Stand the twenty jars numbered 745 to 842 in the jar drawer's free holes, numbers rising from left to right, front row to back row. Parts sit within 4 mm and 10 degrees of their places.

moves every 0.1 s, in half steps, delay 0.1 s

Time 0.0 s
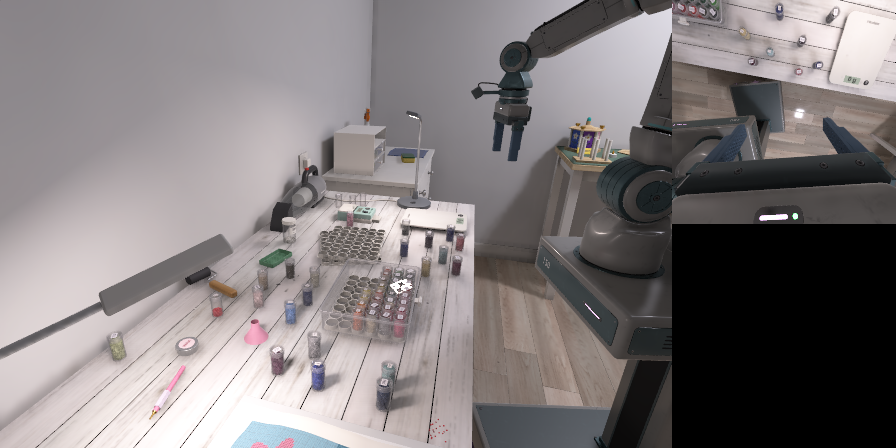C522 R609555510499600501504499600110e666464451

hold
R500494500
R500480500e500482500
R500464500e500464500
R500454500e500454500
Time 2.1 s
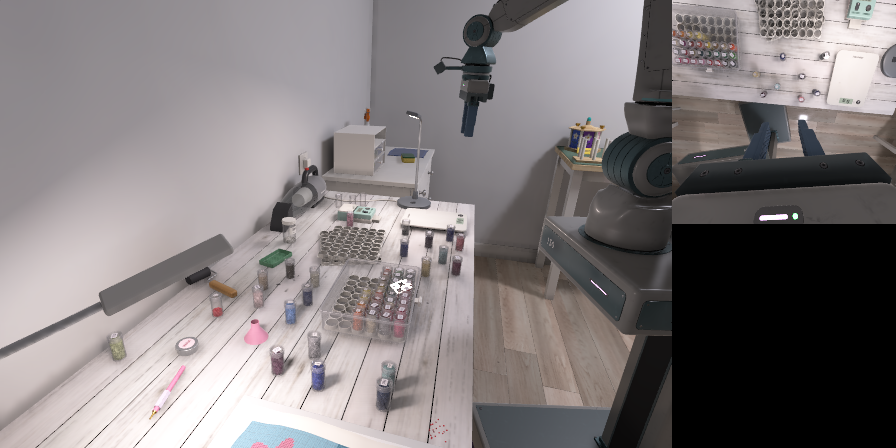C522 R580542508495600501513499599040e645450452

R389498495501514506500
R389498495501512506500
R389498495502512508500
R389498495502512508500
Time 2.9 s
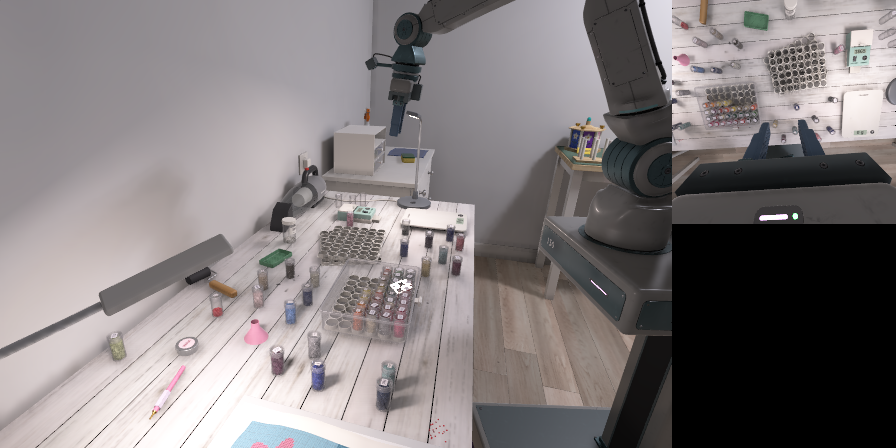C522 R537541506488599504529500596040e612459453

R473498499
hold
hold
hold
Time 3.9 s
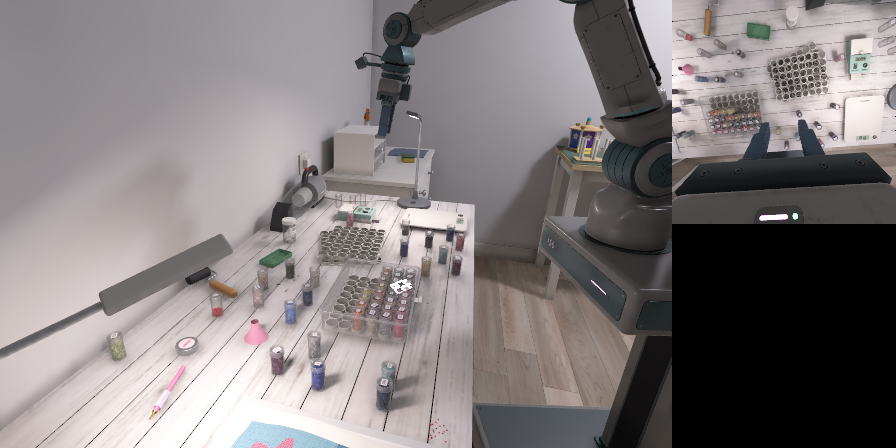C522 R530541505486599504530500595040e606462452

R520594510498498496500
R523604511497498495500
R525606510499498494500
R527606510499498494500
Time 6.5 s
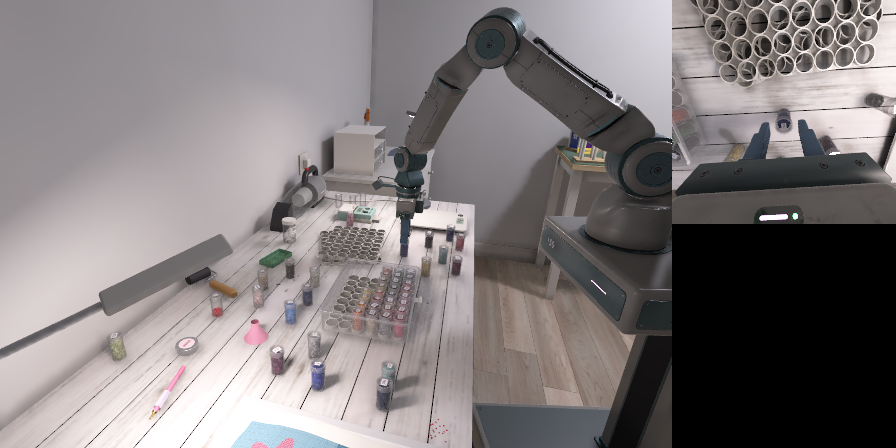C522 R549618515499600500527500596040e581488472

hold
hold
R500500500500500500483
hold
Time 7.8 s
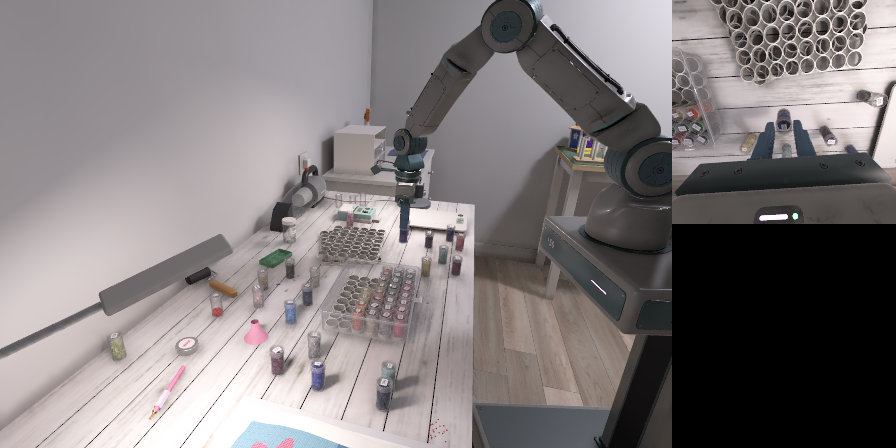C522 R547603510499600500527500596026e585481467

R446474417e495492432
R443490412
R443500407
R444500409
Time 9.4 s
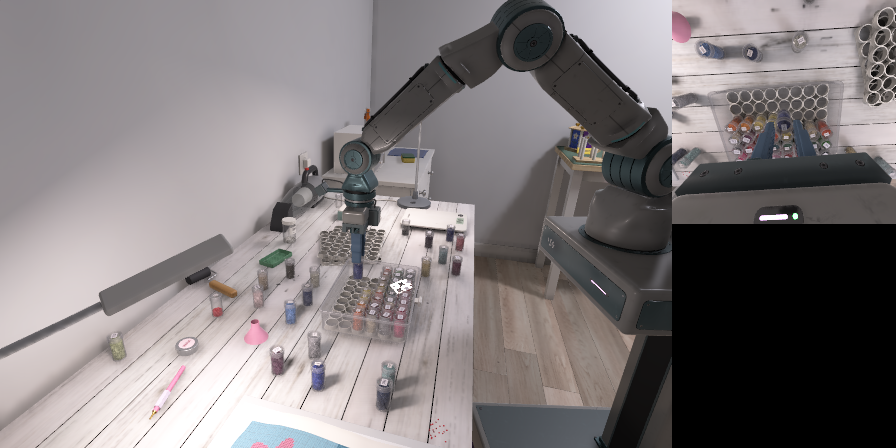C522 R513603455500600499527501596026e577488432

hold
R500500500
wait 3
R498516501502500499500
R499534503
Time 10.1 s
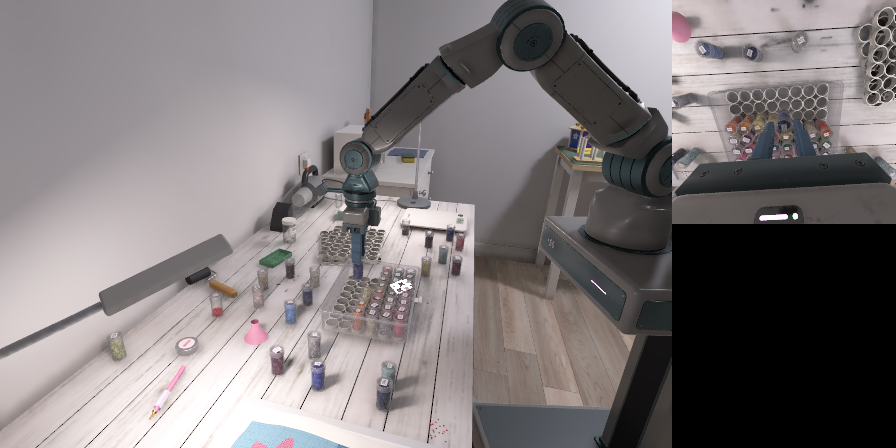C522 R513603455499600499527501596026e577488432

R498554501502500499500e477534493
R501560502e475538494
R500550500
R500532500
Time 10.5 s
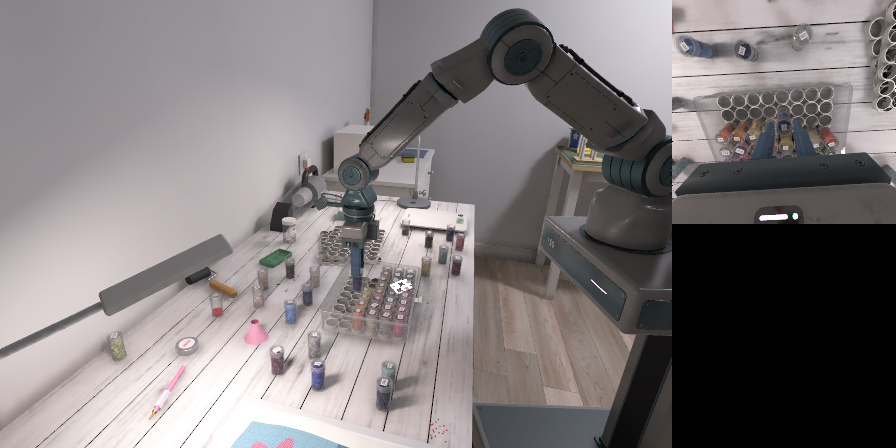C522 R513612455500600501527499596026e573495431

R500518500
R500512500
hold
R500502500
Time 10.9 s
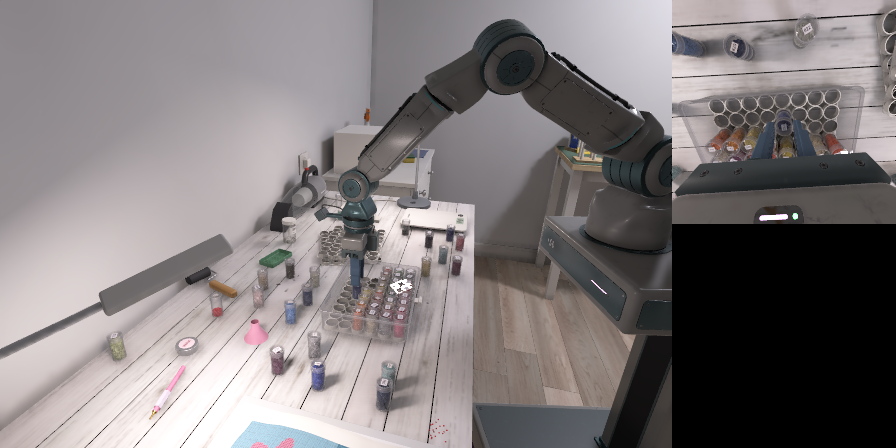C522 R513617455500600501527499596026e571498431

hold
hold
R500500500500500500510
R500500500500500500505
hold
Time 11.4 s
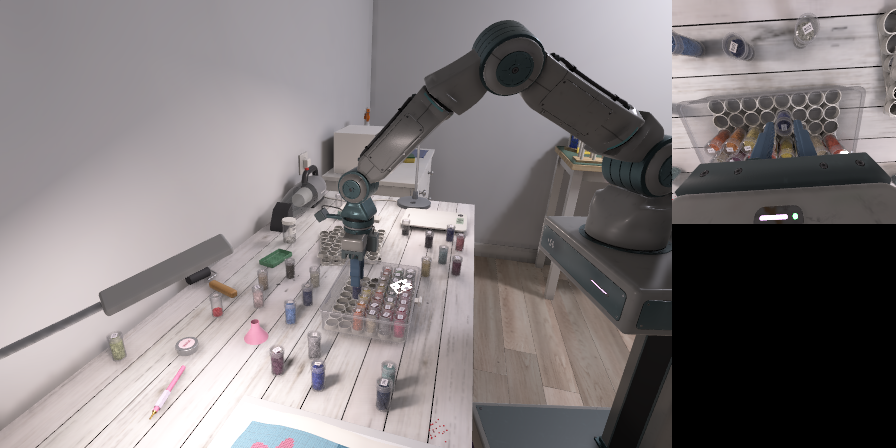C522 R513618455500600501527499596036e571498431

hold
R503496501
R505478502
R513460509
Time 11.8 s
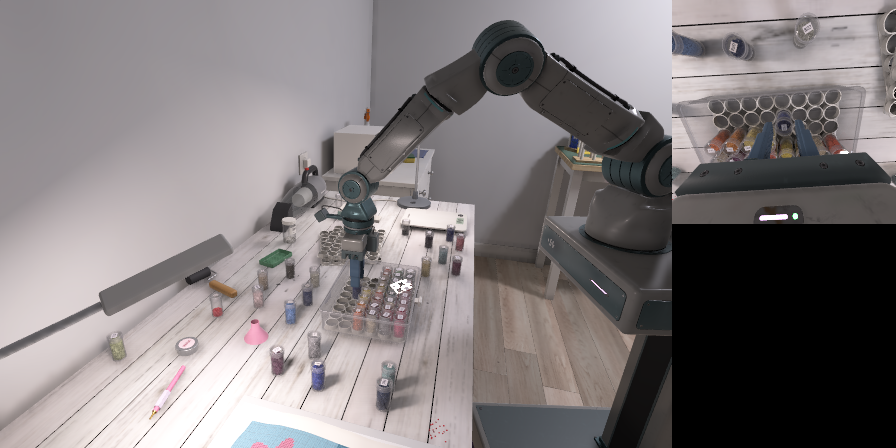C522 R513617455500600501527499596031e571498431

R541456527
R570464545500500500509
R585480555
R589492558
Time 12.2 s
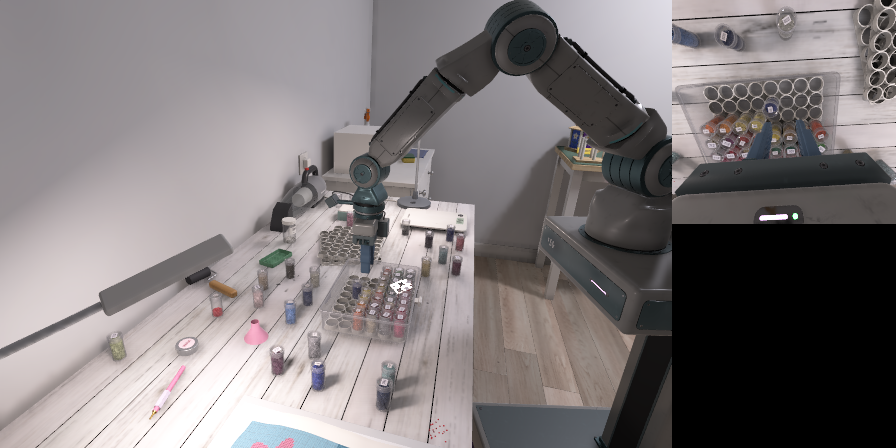C522 R521610460500600501527499596040e577488434

R591500557499500498500
R591500557
R591500557
R588502556498500501500
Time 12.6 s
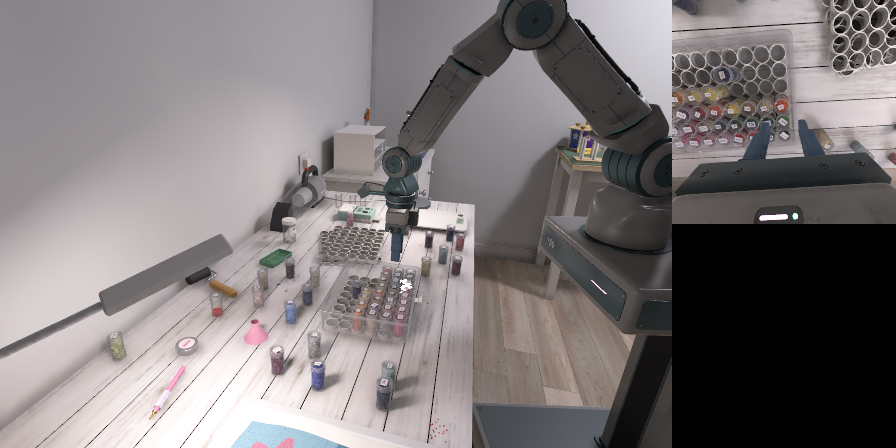C522 R539609472500600500527500596040e583480443

R578508549
R564512543
R541516527
R524516513
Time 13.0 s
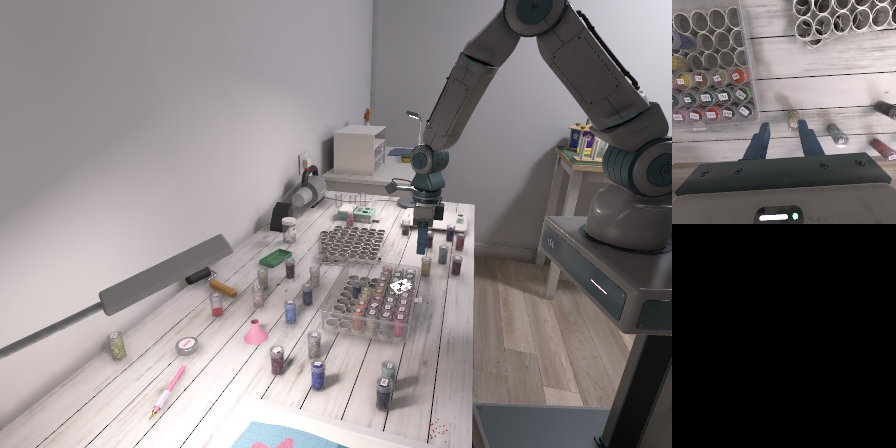C522 R556610483499600500527501596040e589475454

R511512504e492508502
R504508503e494506496
hold
hold
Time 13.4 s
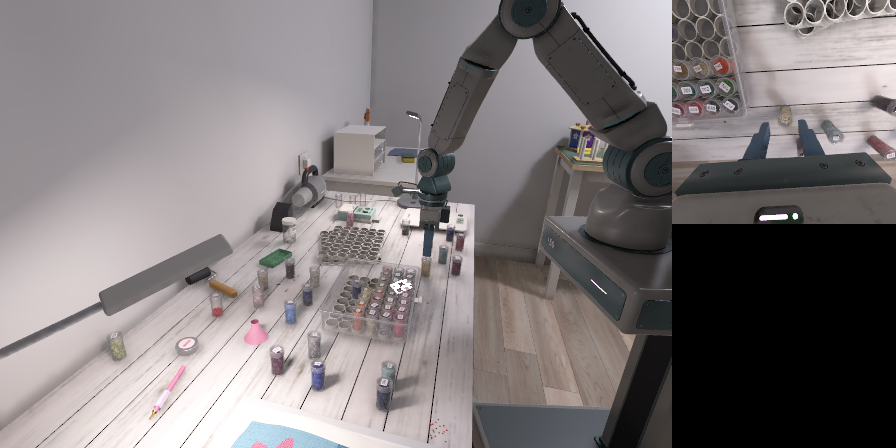C522 R559613485499600500527500596040e588476457

hold
hold
hold
R500512500
R501522502
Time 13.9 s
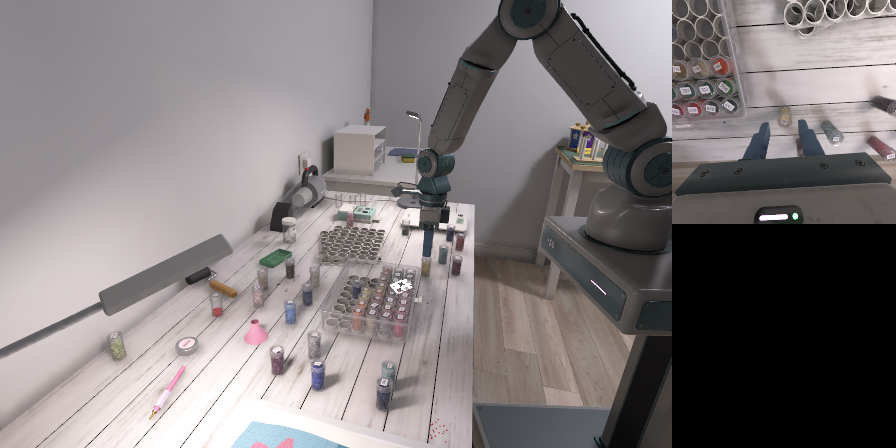C522 R559613485500600500527500596040e588476457

R501524502
R501518502
R500512500
R500508500
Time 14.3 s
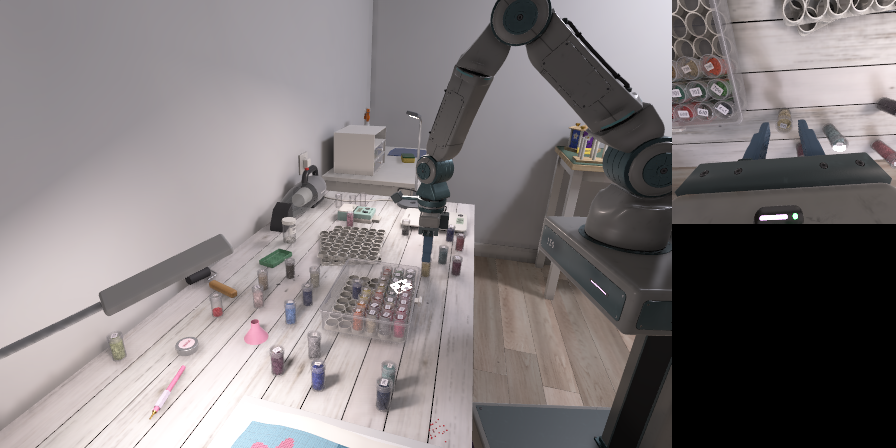C522 R559617485500600500527500596040e585479459

R500504500
hold
hold
R500500500500500500483
hold
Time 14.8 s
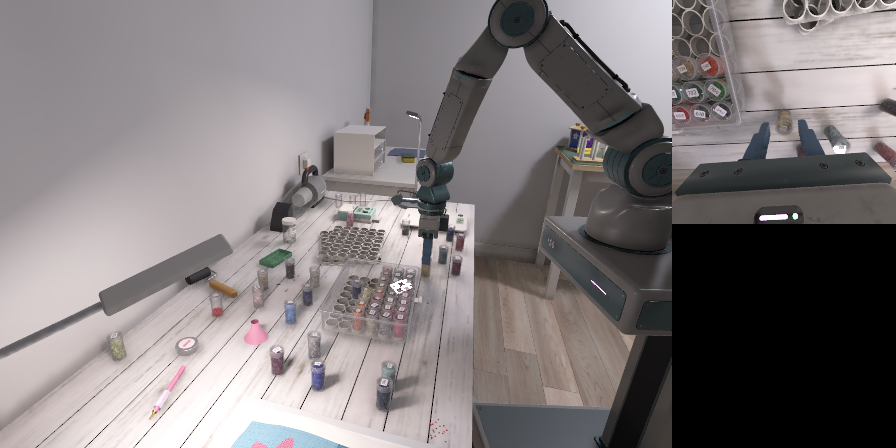C522 R559618485500600500527500596040e585480459

hold
hold
R500488500
R500466500500500500496
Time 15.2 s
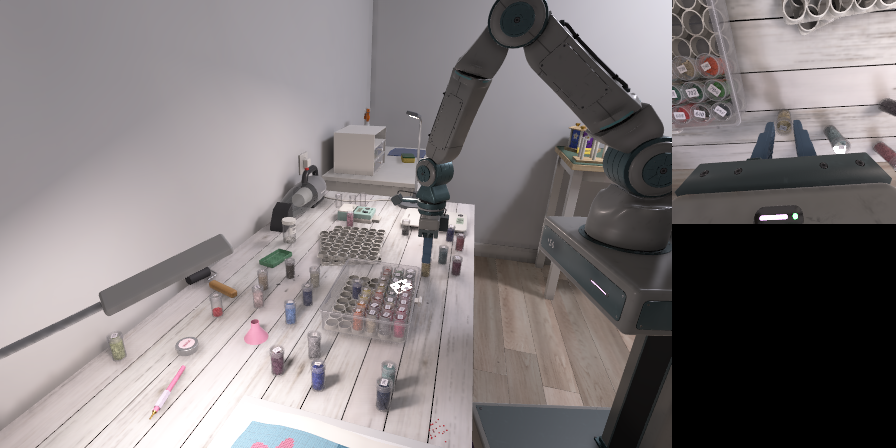C522 R559618485500600500527500596026e585480459

R493440494
R482418484
R461422468
R439444449
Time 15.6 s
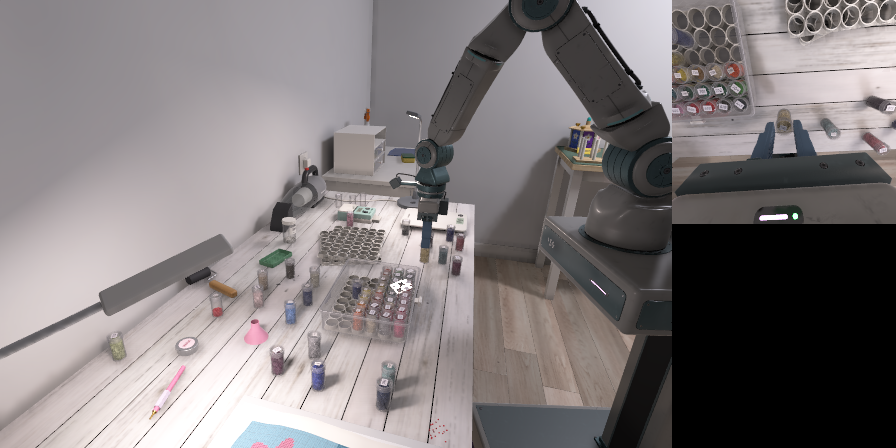C522 R556605483499600500527500596026e591473453

R419472436
R412490431
R412498431
R412500431
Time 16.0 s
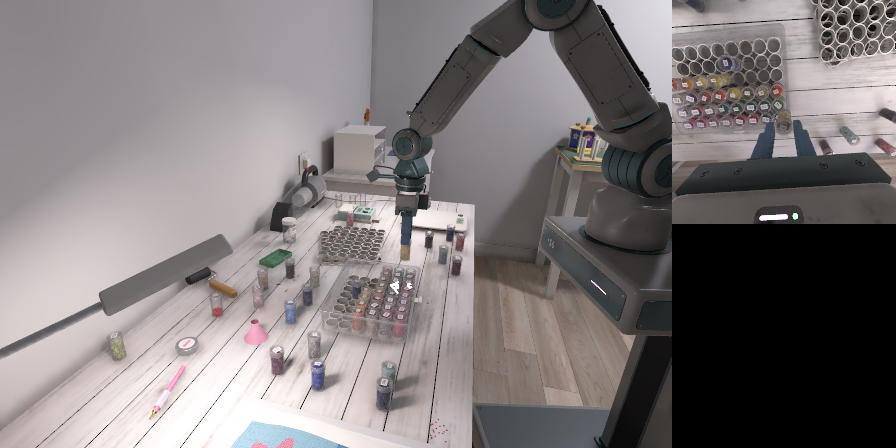C522 R540599470500600500527500596026e590473442

R416504433
R425508438
R439510451e473536466
R461512470e480528476
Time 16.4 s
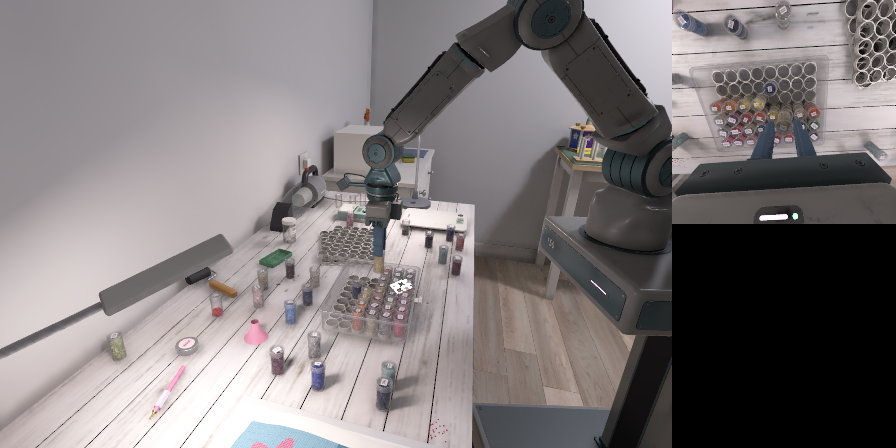C522 R523600456500600500527500596026e584480433

R480514485e486518489
R493510494e493508499
R499506498
hold
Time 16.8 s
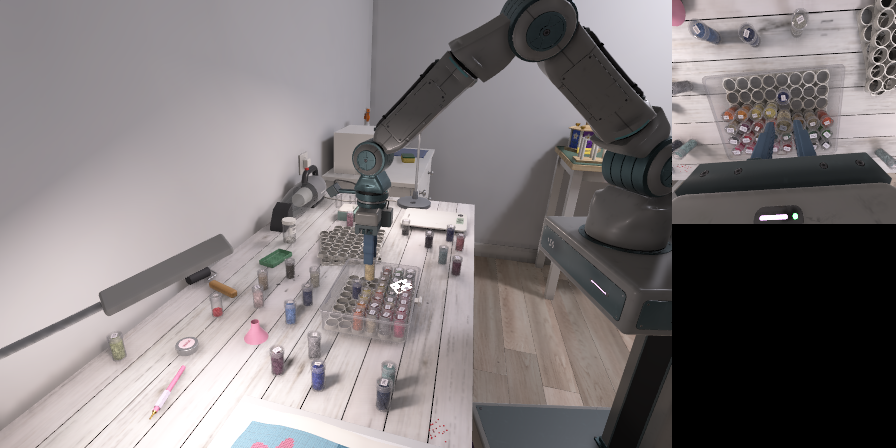C522 R519602453500600499527501596026e581485430

hold
hold
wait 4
R500516500
R498534501
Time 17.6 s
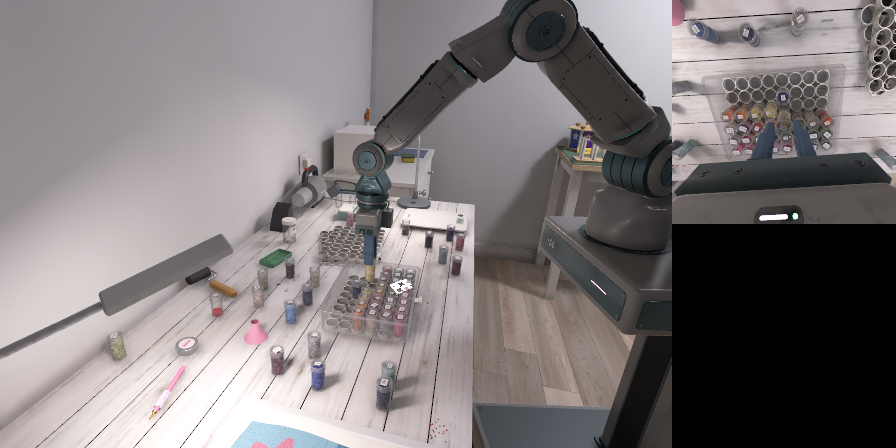C522 R520603453499600499527501596026e581485430

R498548501
R500550500
R501542502500500500500
R500530500
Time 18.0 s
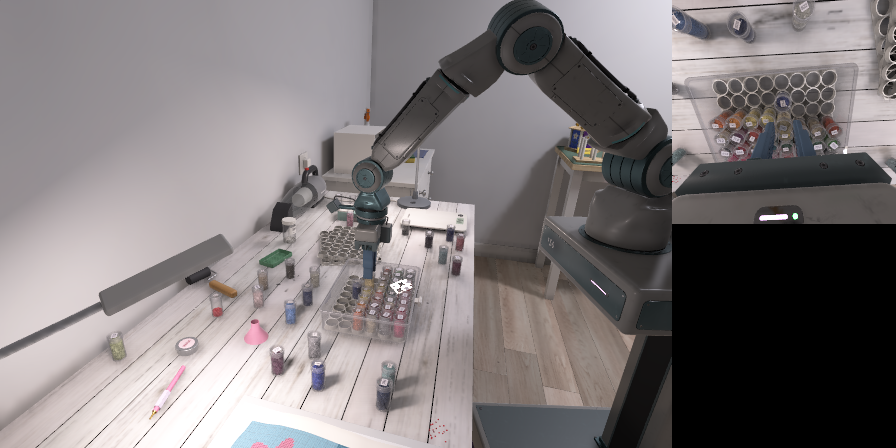C522 R520613453500600499527501596026e577490431

R500520500
R500512500
R500506500
hold
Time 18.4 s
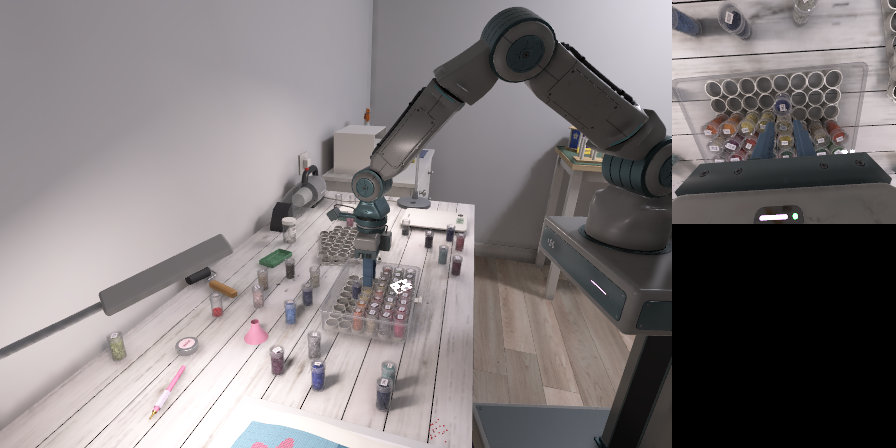C522 R519617453500600499527501596026e574493431

hold
hold
R500500500500500500510
R500500500500500500505
hold
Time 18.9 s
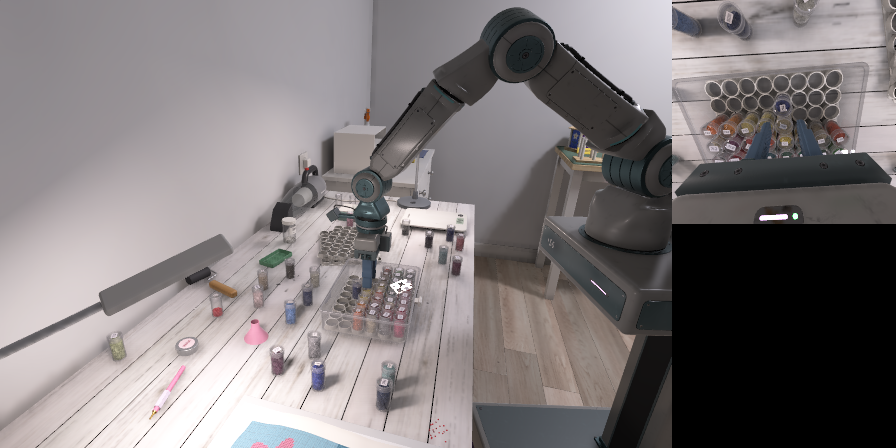C522 R519617453500600499527501596036e574493431

hold
R501488497
R501470493500498500500
R503460470500492500500
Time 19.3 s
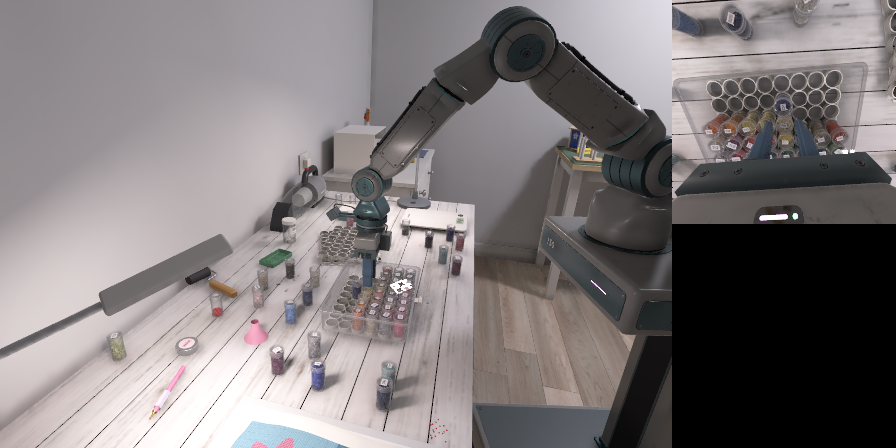C522 R519615452500600499527501596031e575492431

R503464437500482500500
R503476412500472500509
R504488405500466500500
R506496409500464500500
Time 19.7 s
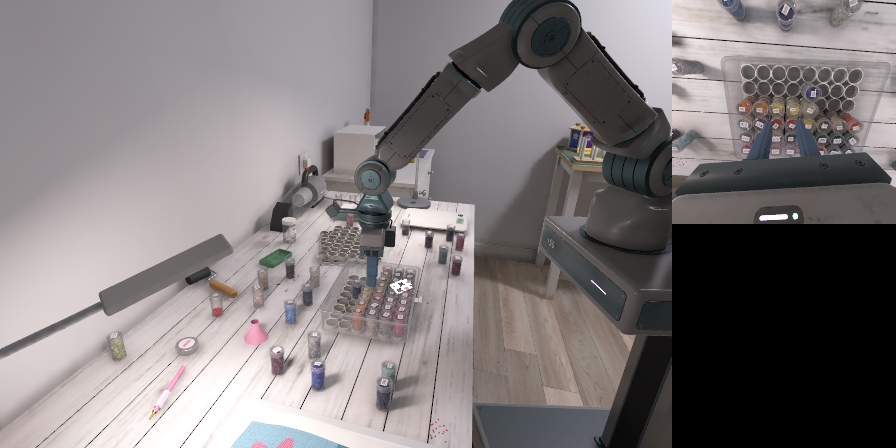C522 R520609439500600499512501599040e580487426

R505500412500464500500
R502500415500464500500e513504461
R504500419500464500500e511506462
R504500419500464500500
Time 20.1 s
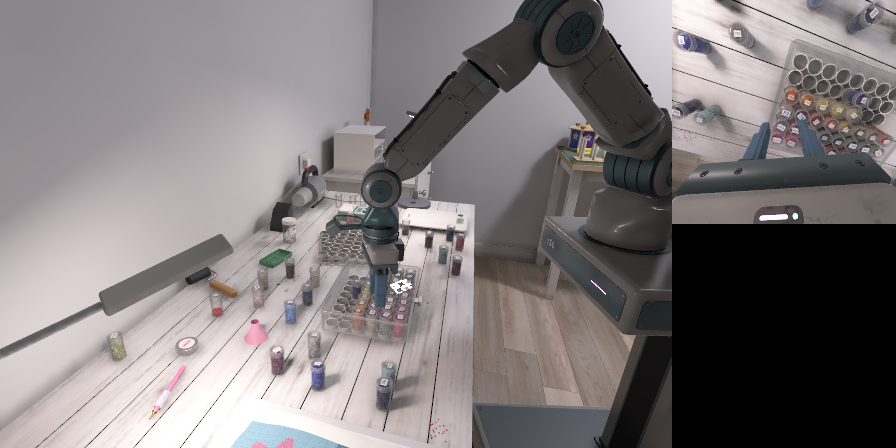C522 R521609420500600500486500599040e583487418

R504500419500464500500
R504500414500464500500
R503502408500466500500
R504506410500468500500
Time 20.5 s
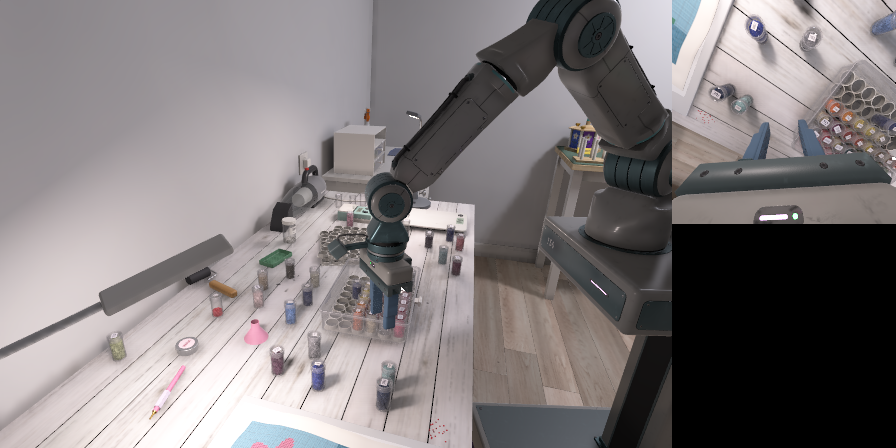C522 R522608402500600500460500592040e585488411

R504512419500474500500
R503516437498482501500
R502518462498490501500
R500514482500496500500
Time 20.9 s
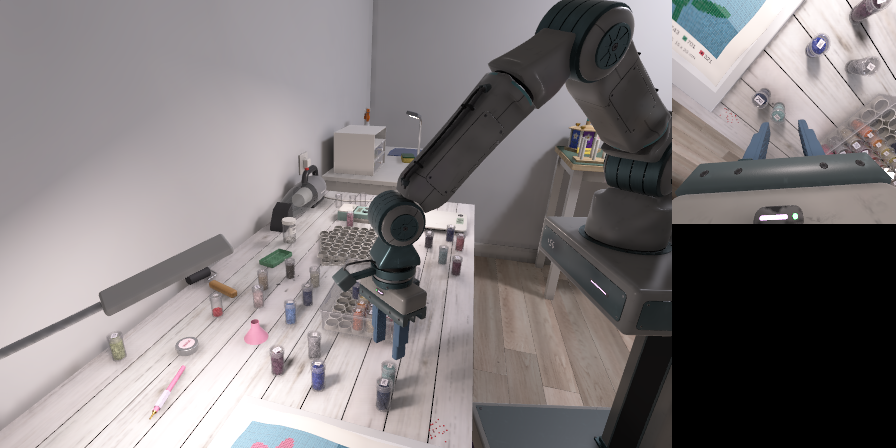C522 R523611387500600499445500584040e585492404

R500510496
R500506500
hold
R500500500
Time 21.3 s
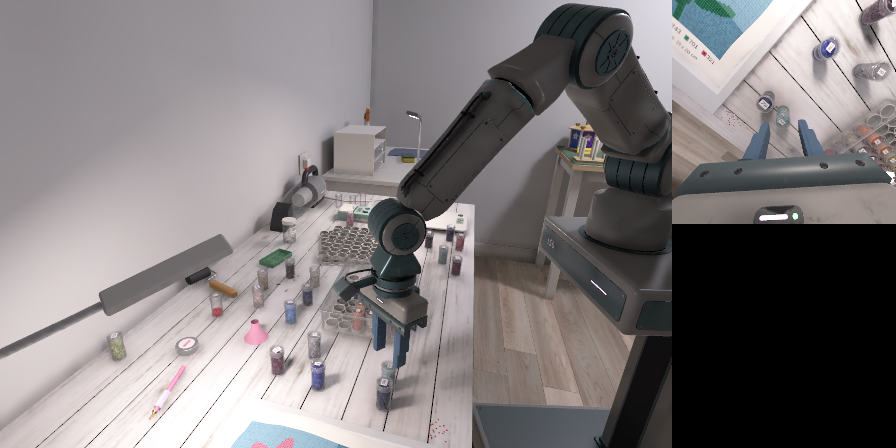C522 R523613385500600500445500583040e585494403

hold
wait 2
R500510500
R501520497
R501522497
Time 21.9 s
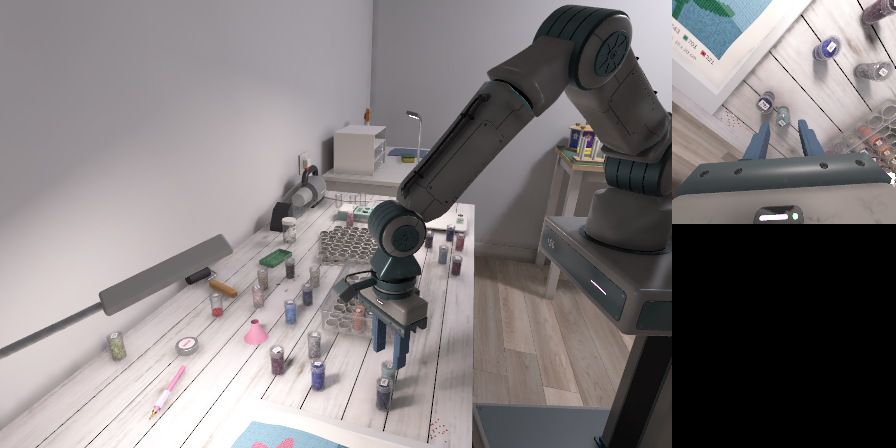C522 R523615385500600500445500583040e585495403

R502518499
R501512502
R500508500
hold
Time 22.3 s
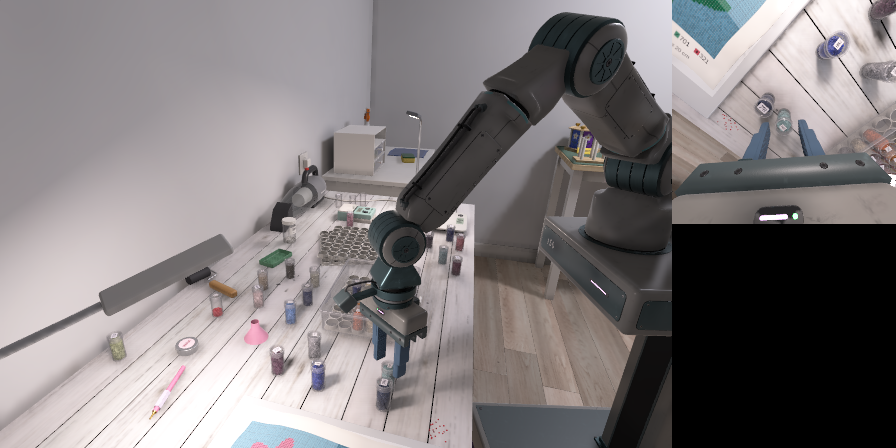C522 R523618385500600500445500583040e583497402

hold
R501500502500500500483
hold
hold
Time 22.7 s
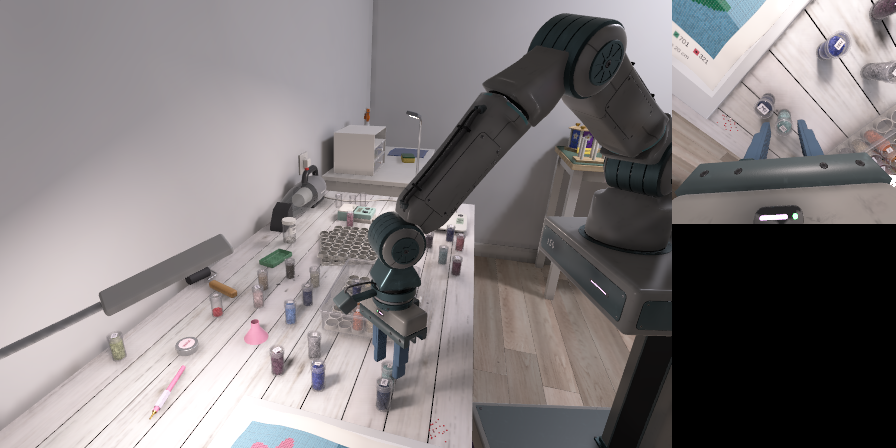C522 R523618385500600500445500583026e583497402

hold
R500496500
R500476500500500500496
R500452504
R499426522500506500500e526454514
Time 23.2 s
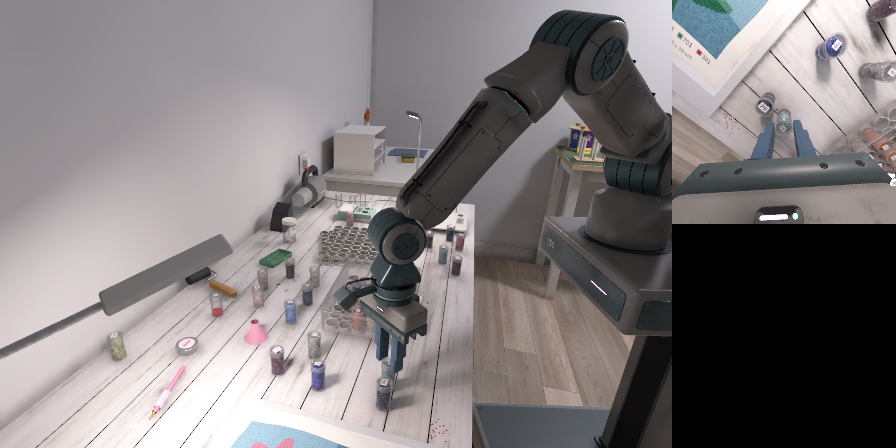C522 R523615385500600500445500583026e584496402

R499416545500514500500e529444524
R500428575499524498500e521448536
R499454598499532498500
R497480607500536500500
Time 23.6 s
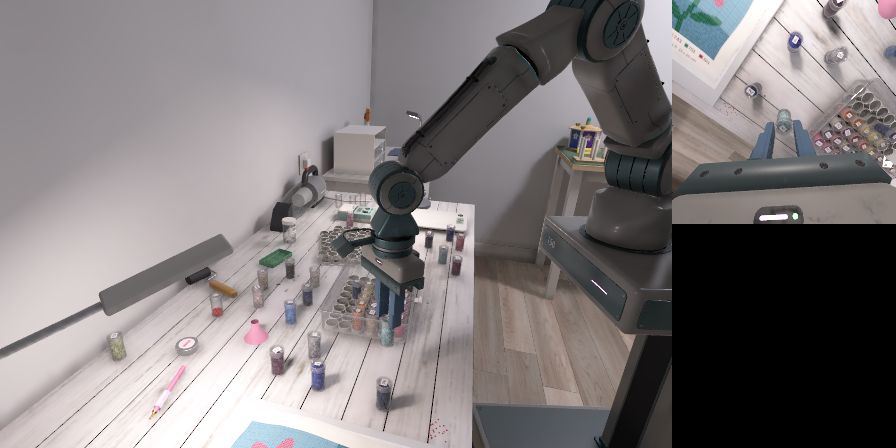C522 R523601394500600500453500588026e589486407

R497492607500538500500
R500500604500540500500
R499500602502540499500
R498500600502538499500
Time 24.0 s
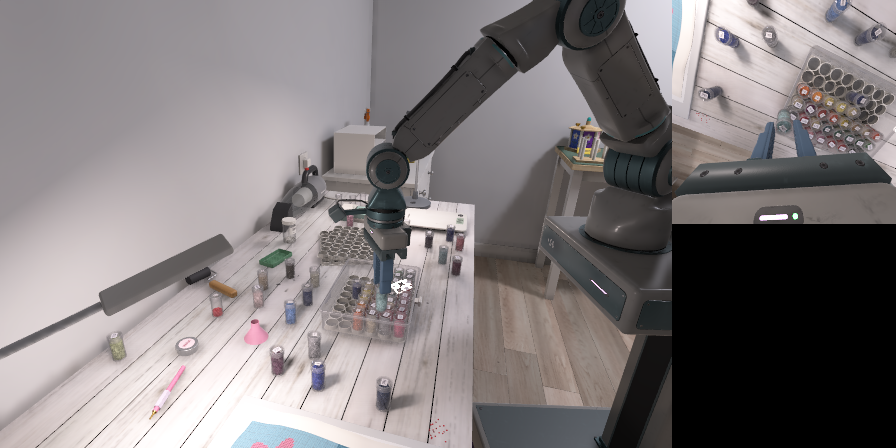C522 R523598416500600499479501598026e588481417

R497500603500538500500
R498500609500538500500
R498502609500538500500e484506536
R498506605502532499500
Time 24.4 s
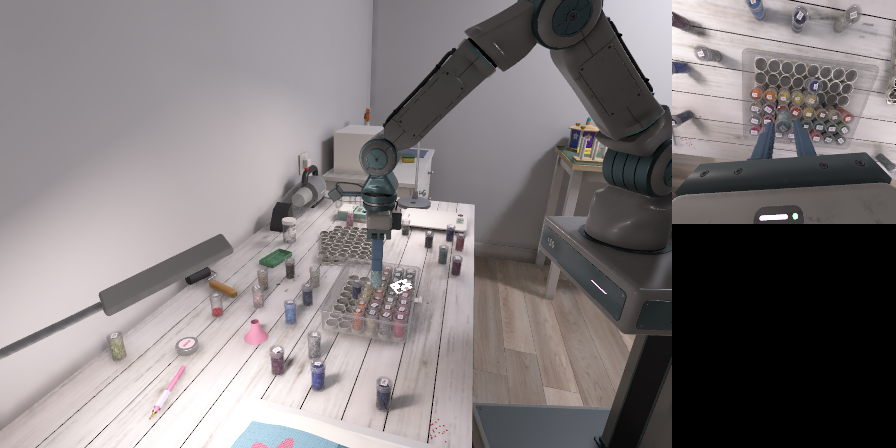C522 R522598441500600499510501599026e586481425

R498512594502526499500
R499514569500516500500
R500516542501508502500
R500512518
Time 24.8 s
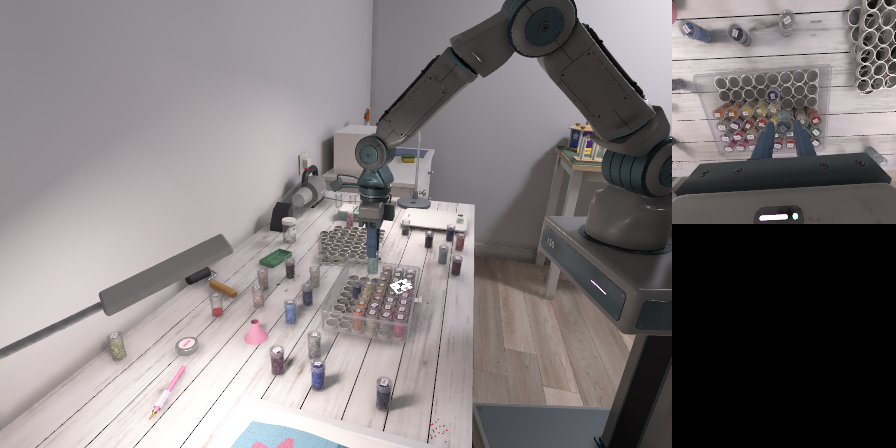C522 R521601458500600499526501596026e582483433

R500510504
R500504500500500500500
hold
hold
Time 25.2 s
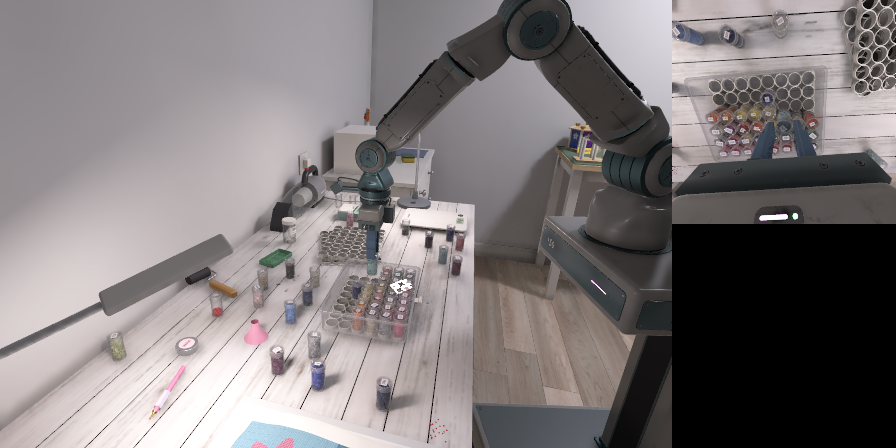C522 R522603460500600500527500596026e580484434

hold
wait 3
R498516501498500501500
R497534499
R500548500
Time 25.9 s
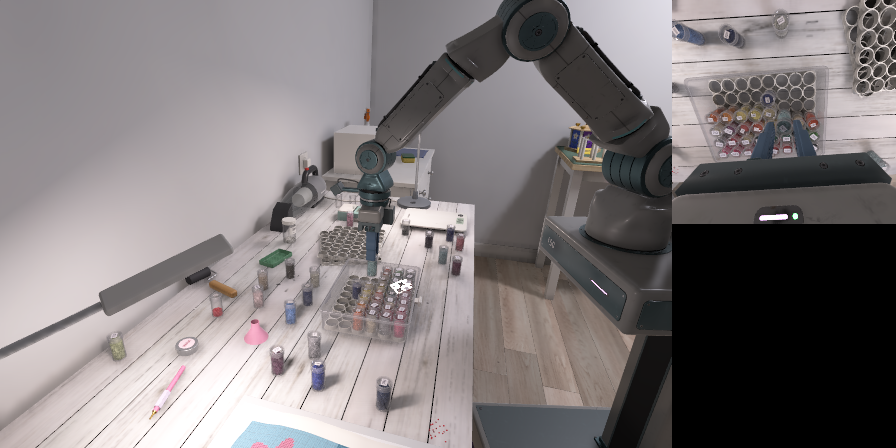C522 R521605460499600499527501596026e580485434

R500552500
R502544499
R500530500
R501518502
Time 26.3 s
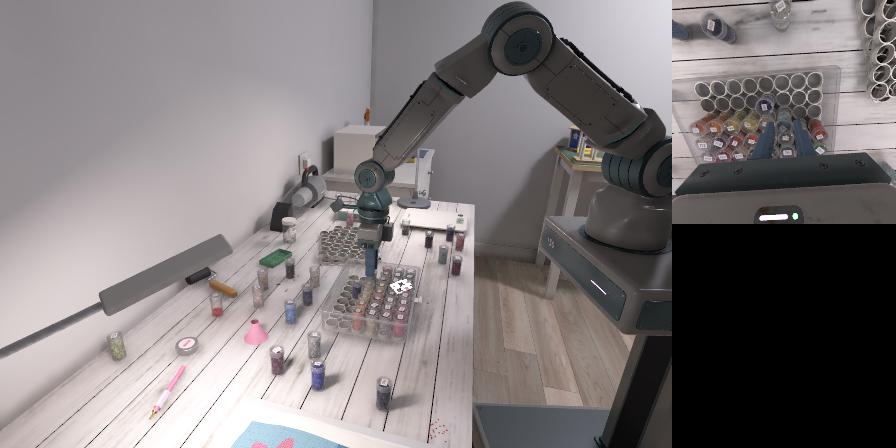C522 R521614460499600499527501596026e576490435

R500512500
R500506500
hold
hold
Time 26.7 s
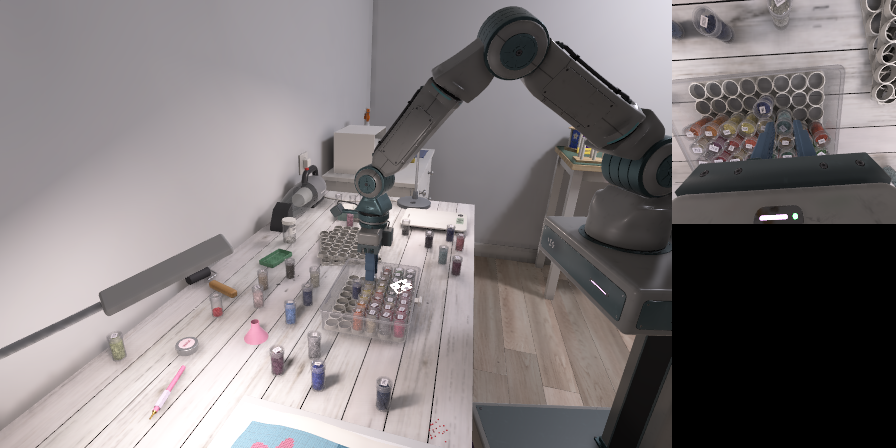C522 R521617460499600499527501596026e574492436

R500500500499500498510
R500500500499500498505
hold
hold
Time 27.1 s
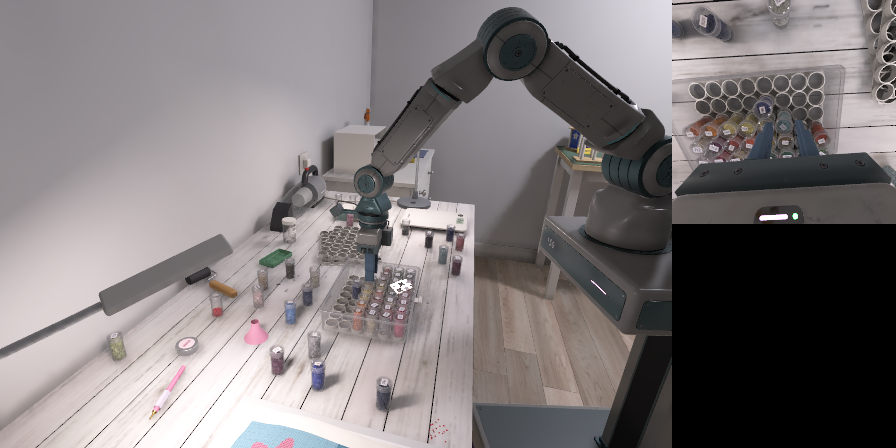C522 R521617460500600499527501596031e574492436

R504488503
R508468507
R526456523
R553458546
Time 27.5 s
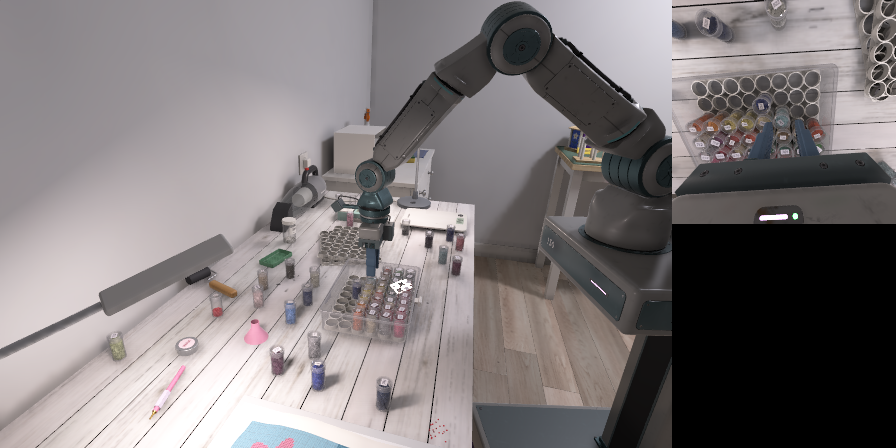C522 R522614460500600499527501596031e576490436

R573472567500500500509
R583484574
R586494575e528468546
R584498575e525474548
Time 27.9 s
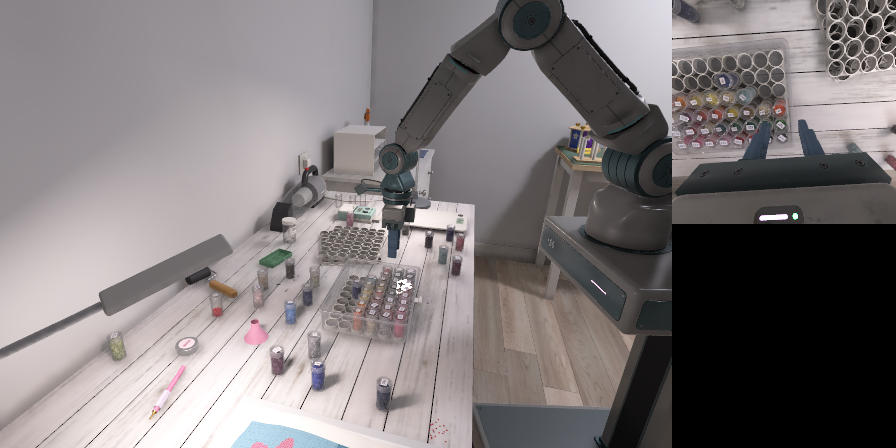C522 R538607475500600499527501596040e583481444

R584500575
R584500575
R584500575
R584500575
